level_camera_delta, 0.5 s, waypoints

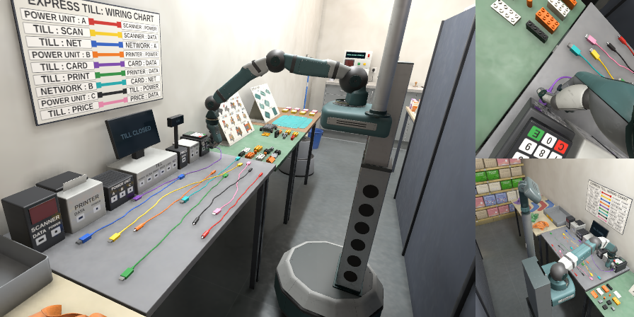R -132 496 1447, -53 80 30, 69 61 -40, 0, tips 54 54 113, 21 47 121, 5 36 70. Base. Camera 1343, 2 36 93, 100 -5 0

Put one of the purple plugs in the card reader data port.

R500500500500500500500t505501498i500497499m500500500 B500500500
